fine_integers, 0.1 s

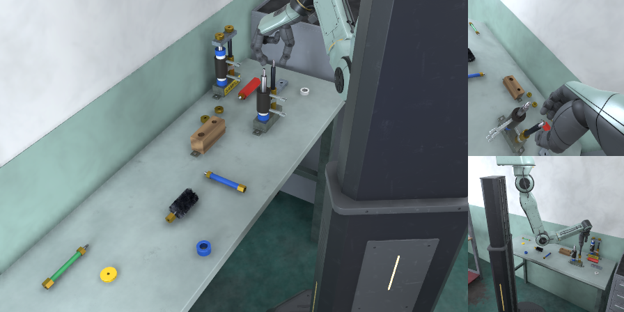R 525 179 212, 0 0 -100, 22 98 0, 35, tips 19 29 149, 31 83 150, 8 83 150, -13 49 80. Base. Camera -738 289 952, 75 1 -66, -1 -100 -3
52542,17932,21161,3412,31182,-62,3508,1942,2895,14853,3088,8293,15015,845,8334,14953,-1334,4861,7978,0,0,0

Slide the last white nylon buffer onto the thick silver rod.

53104,17493,23551,3694,31235,-26,4444,1943,2416,14853,3088,8764,15014,845,8808,14954,-1335,4835,7915,14,0,-1
